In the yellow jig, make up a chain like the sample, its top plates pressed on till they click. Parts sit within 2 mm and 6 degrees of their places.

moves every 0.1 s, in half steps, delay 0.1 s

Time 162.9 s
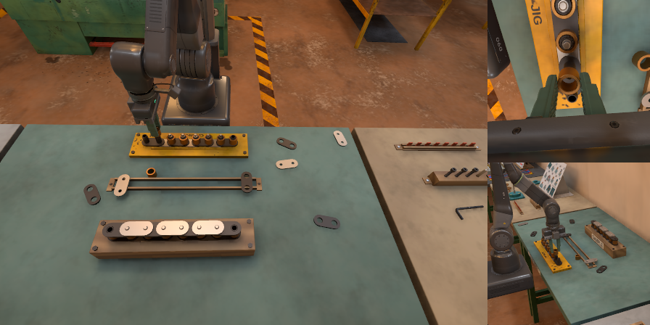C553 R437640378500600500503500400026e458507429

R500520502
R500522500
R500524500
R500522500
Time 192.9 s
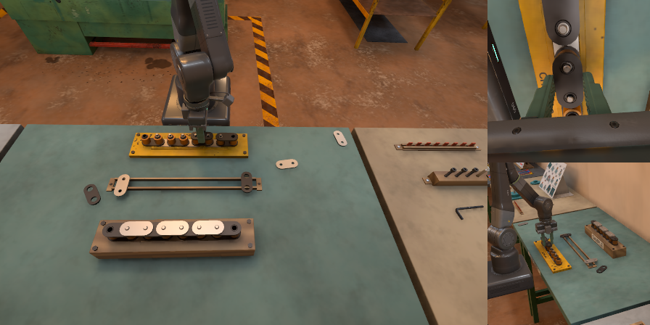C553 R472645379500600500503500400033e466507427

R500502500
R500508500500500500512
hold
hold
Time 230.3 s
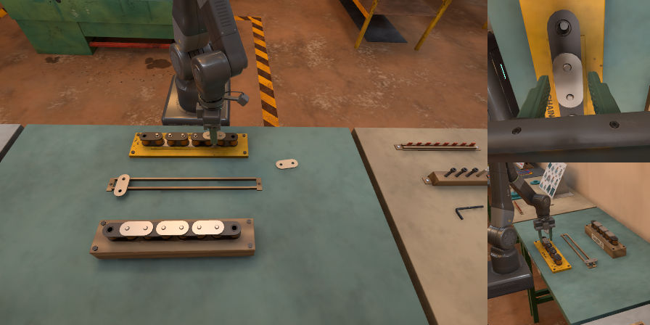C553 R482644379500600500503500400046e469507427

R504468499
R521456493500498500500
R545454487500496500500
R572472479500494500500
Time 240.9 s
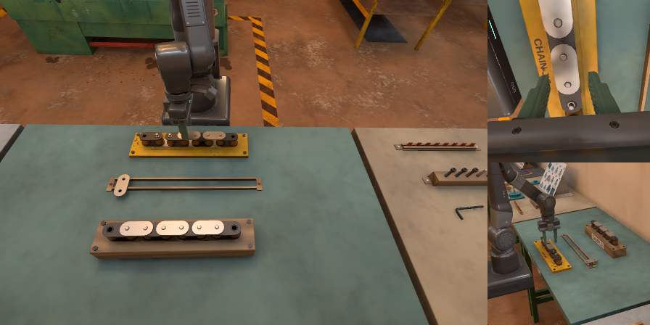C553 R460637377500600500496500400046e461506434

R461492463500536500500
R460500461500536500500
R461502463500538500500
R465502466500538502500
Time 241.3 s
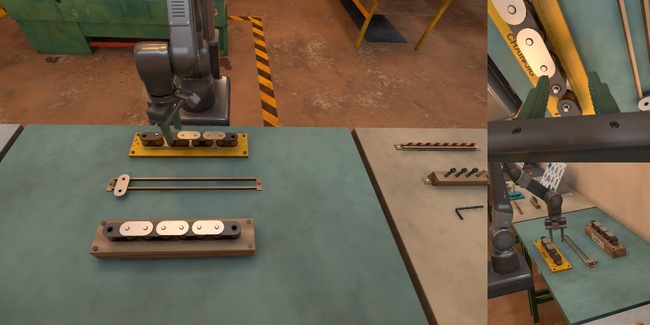C553 R452635370501600500469500405046e461507431

R465502466500536502500
R465502466500536500500
R463502468500538500500
R465502468500538502500
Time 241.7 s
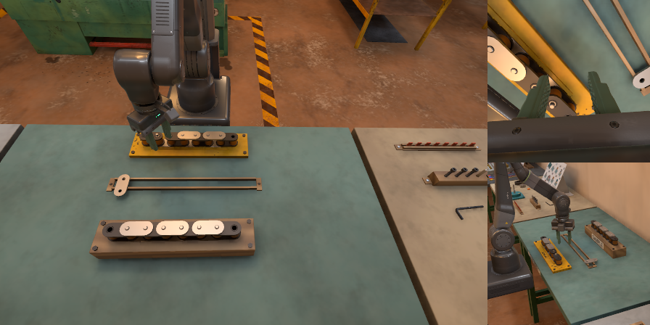C553 R444635362501600500444501417046e460508423

R465502466500536502500
R465502466500536500500
R465502466500538500500
R465500468500538502500
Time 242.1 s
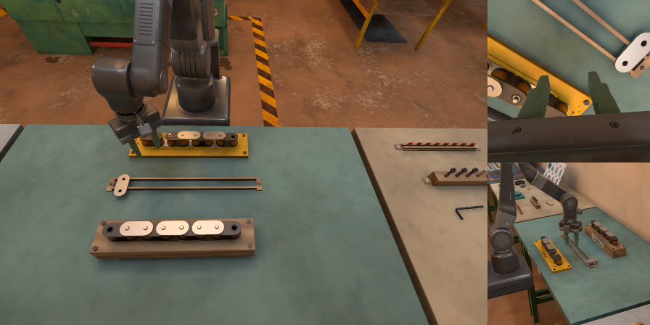C553 R436636355500600500423501436046e458509415

R465500468500536502500
R465502466498536500500
R465502466498536500500
R465502468500536500500
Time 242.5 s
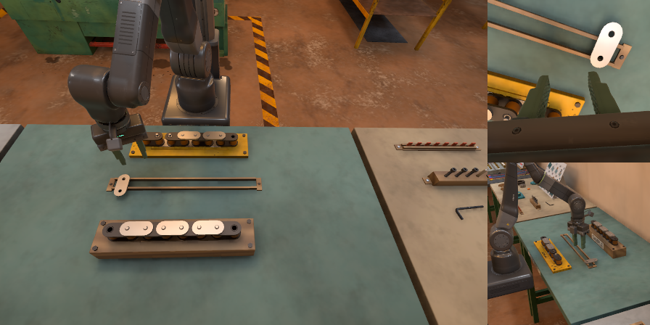C553 R429636347500600500408500460046e455511408

R465502468500538500500
R463512466500536500500
R463522466500532502500
R476528476500524502500
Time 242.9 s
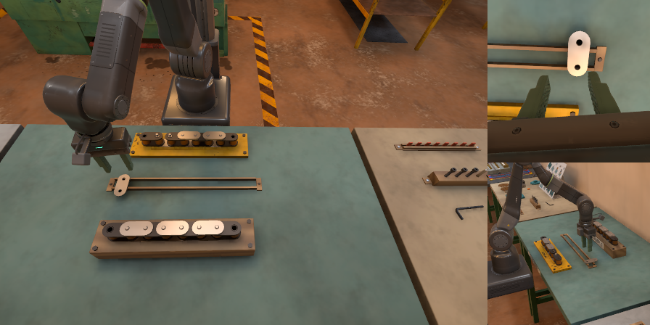C553 R421638339500600500401500487046e451514400

R489526490498516500500
R498514500498508500500
R502504502
hold
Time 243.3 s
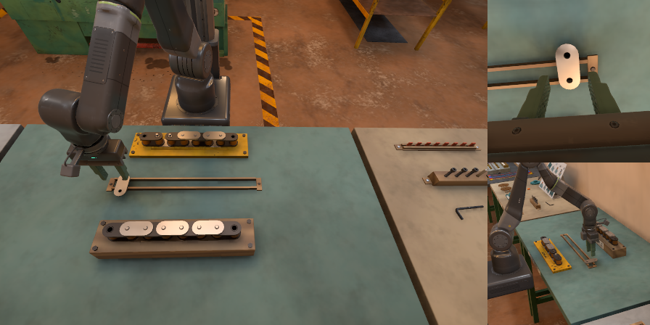C553 R418643337500600500400500497046e448517394

hold
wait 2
R501498504
hold
hold
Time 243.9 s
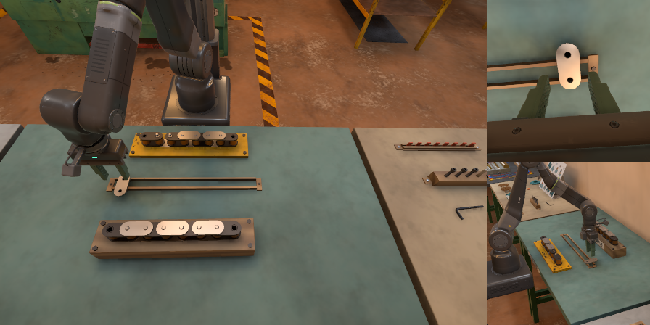C553 R418643337500600500400500497046e448517394

hold
R502516502
R500536502
R500546500
R500542500
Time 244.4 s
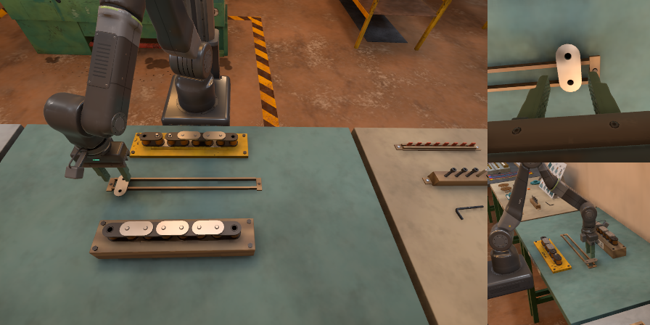C553 R418647337500600500400500497046e448519391

R502530502
R502516502
R502506502
hold
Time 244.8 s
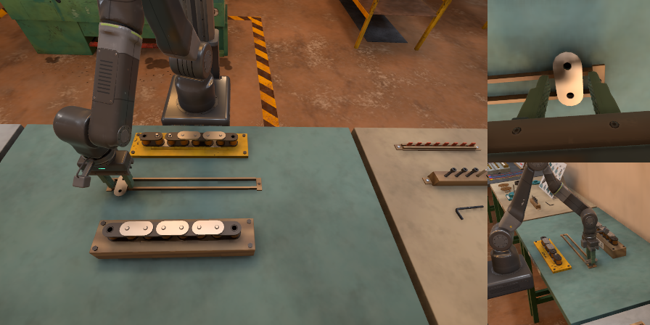C553 R418654337500600500400500497046e447522386

hold
R500498502500500500460
R500498502500500500460
R500498502500500500460
hold
R502498502500500500467
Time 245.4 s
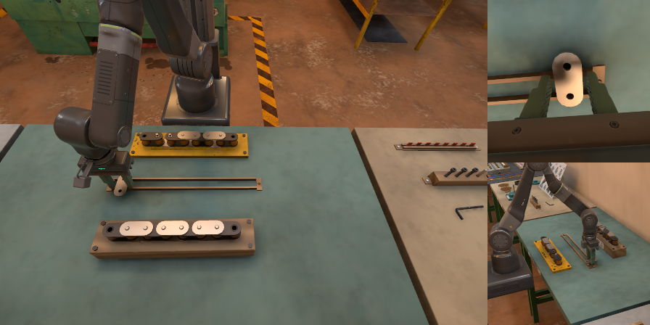C553 R418654337500600500400500497033e447522386

hold
hold
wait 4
R500484502500502500500
R501470504500506500500
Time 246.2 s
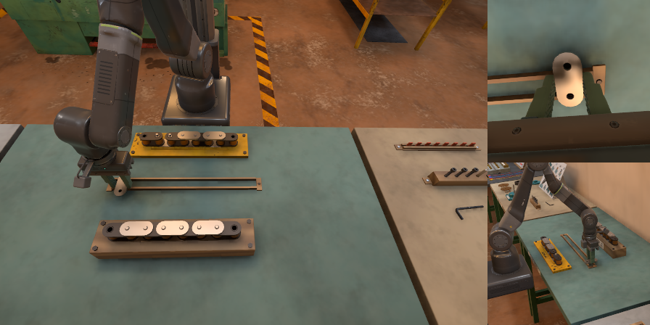C553 R418654337500600500400500497033e447522386

R509460518500518500500
R518458529500528500500
R521464536500532500500
R521476536500534500500
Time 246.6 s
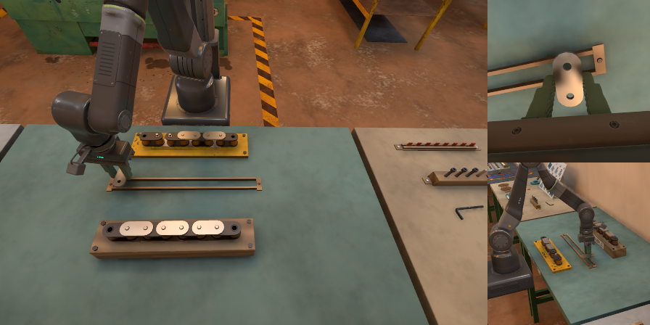C553 R421645341500600500401500512033e449517394

R521482534500536500500
R521484534500538500500
R521484536500538500500
R519482533500536500500
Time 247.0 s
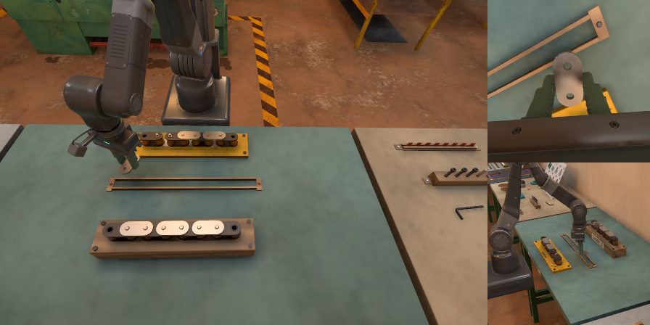C553 R425642349500600500408500539033e452514402

R519482533500536500500
R519484533500536500500
R519486533500536500500
R521490534500536498500
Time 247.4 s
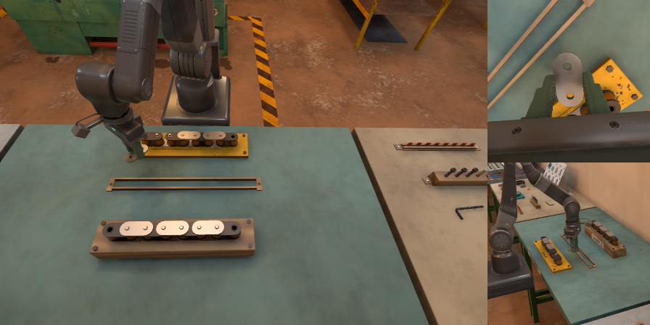C553 R429638356500600499422500563033e455511411

R521492536500536498500
R519492535500536500500
R519494533500536500500
R521496534500536500500
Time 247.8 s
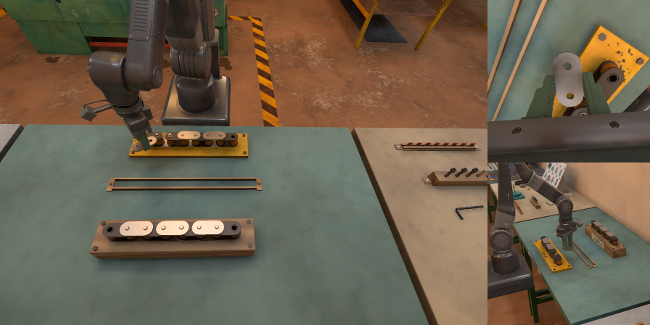C553 R433637363500600499442500582033e457508419

R521496534500536500500
R521498536502536498500
R519498535500536498500
R519500533500536500500
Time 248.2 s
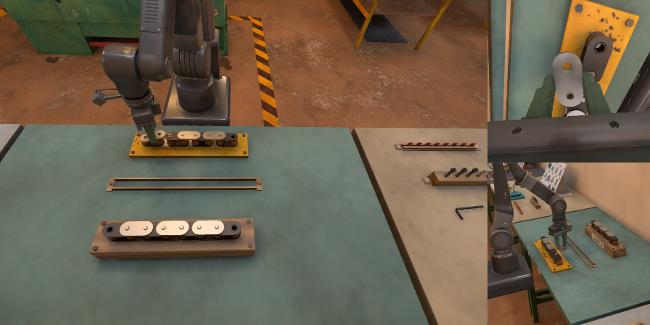C553 R438636371500600500467500594033e458507426

R521502534500534500500
R519506531500532500500
R513512522500524500500
R506516513500516500500
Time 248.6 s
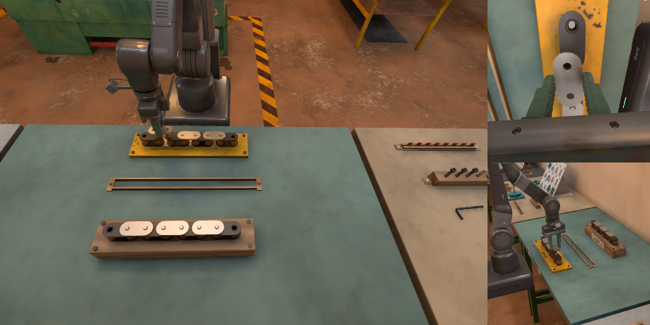C553 R442637378500600500492500600033e459507432

R503510505
hold
hold
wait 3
R498500498
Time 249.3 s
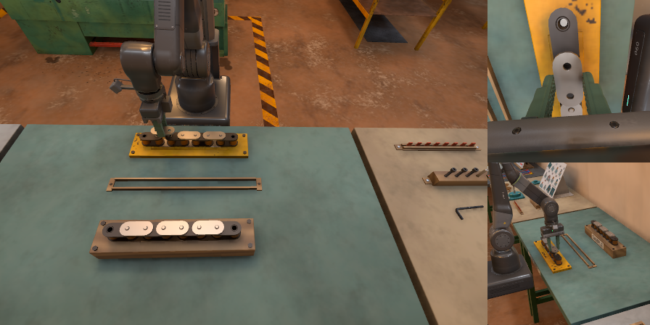C553 R442639378500600500496500600033e459507431

hold
R500500500
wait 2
R500500500
hold
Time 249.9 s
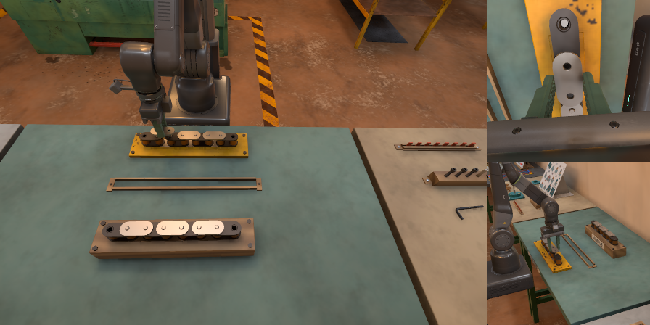C553 R442639378500600500496500600033e459507431

hold
hold
R500506500500502500500
R498514500
R498516500
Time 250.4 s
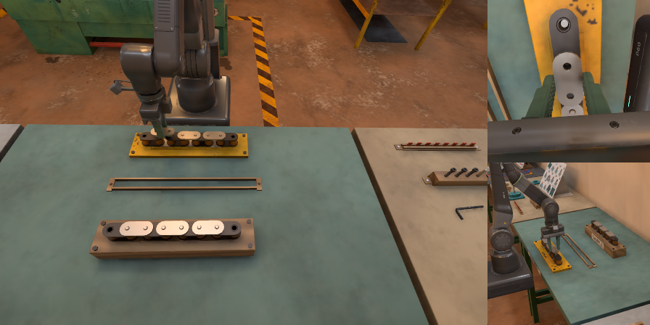C553 R442641378500600500497500600033e459507430

R500512500
R502510502
R500510500
R500506500
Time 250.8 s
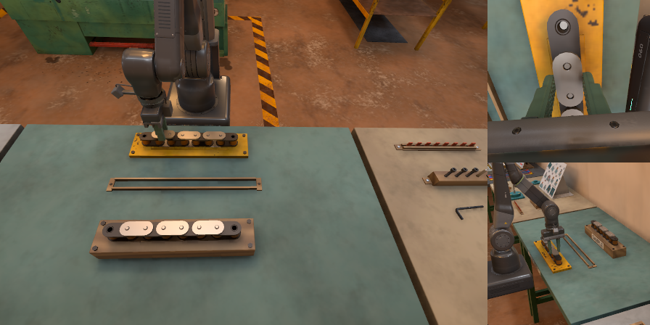C553 R442643378500600500497500600033e459507426

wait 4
R500506500
R500510500
R500512500
R500516500
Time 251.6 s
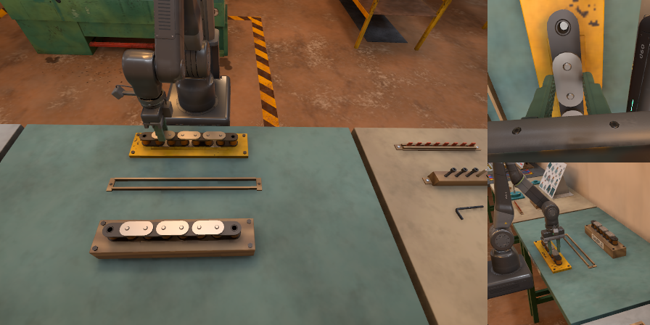C553 R442644378500600500497500600033e459507425

R500518500
hold
hold
R500508500
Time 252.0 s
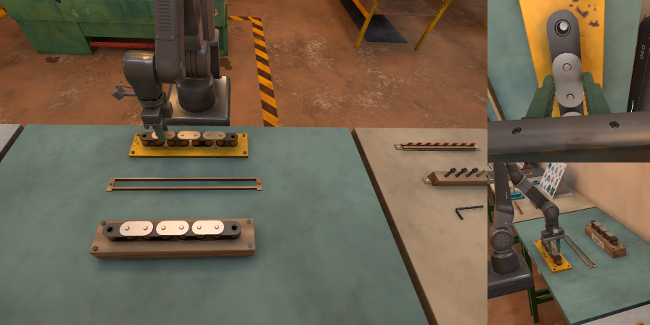C553 R442644378500600500497500600033e459507424

R500500500
R500498500
R500494500
hold
hold
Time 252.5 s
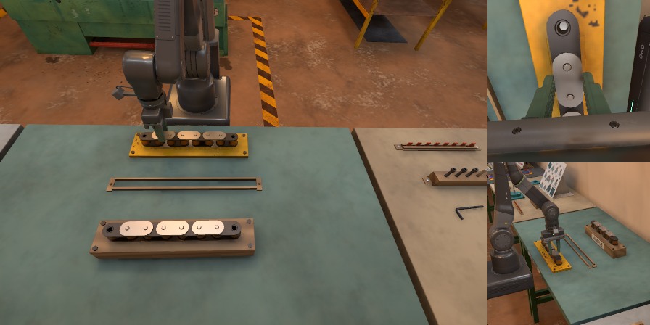C553 R442644378500600500497500600033e459508425

R500498500
R500500500500500500513
hold
hold
hold
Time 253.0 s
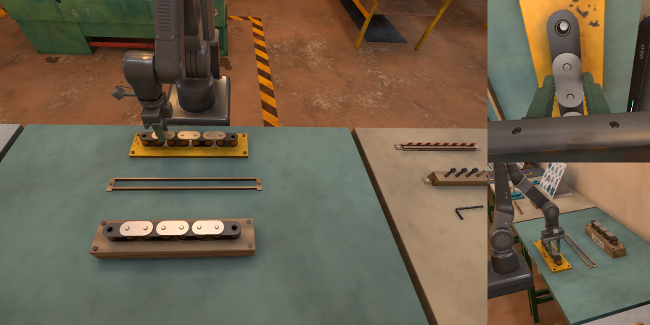C553 R442644378500600500497500600033e459507424

hold
hold
R502498500
R502484500
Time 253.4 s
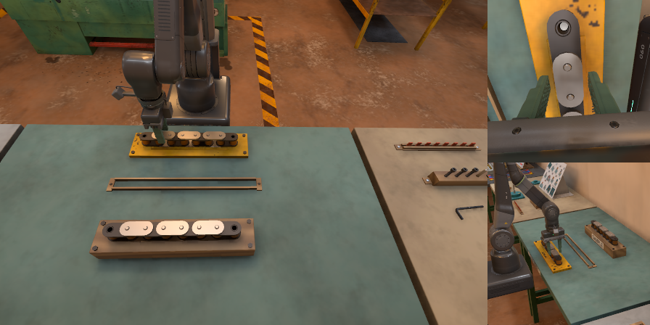C553 R442644378500600500497500600046e459507424

R498464500
R485442494
R466428484
R442438470
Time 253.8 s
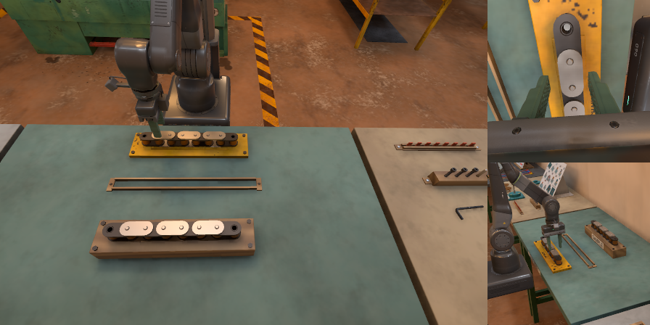C553 R440635377500600500497500600046e459506433

R420458459
R409468451
R407470451
R406470453
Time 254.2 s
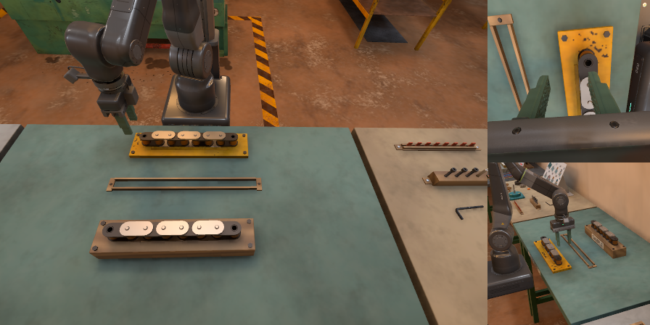C553 R422625368501600500497500600046e457507431

R406470453
R412470456
R420474459
R438480468
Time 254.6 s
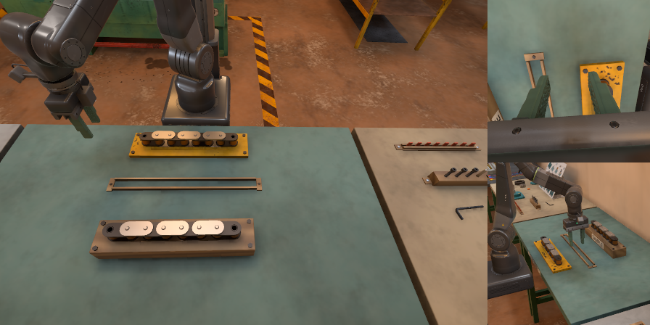C553 R403618358501600500497500600046e450508420

R459486479
R481492491
hold
hold
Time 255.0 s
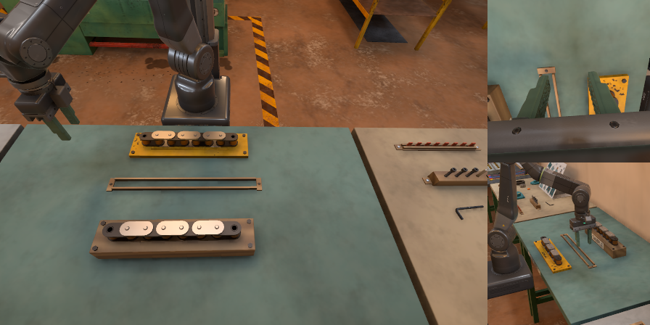C553 R395616354500600500497500600046e446510415

hold
hold
hold
R502498502
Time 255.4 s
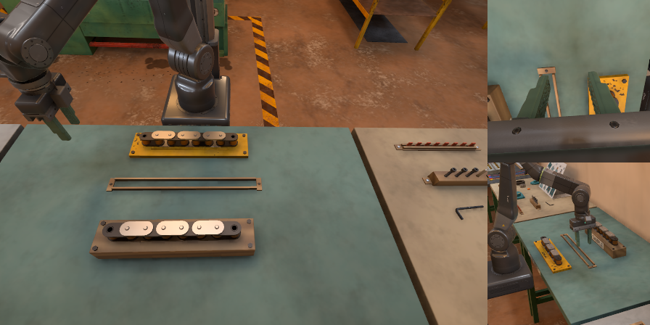C553 R395616354500600500497500600046e446510415

hold
hold
hold
hold
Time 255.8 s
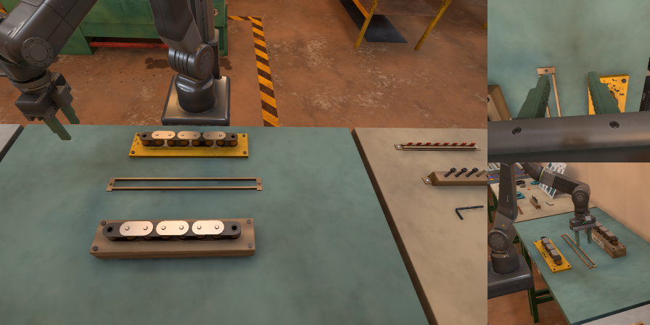C553 R395616354500600500497500600046e446510415

done
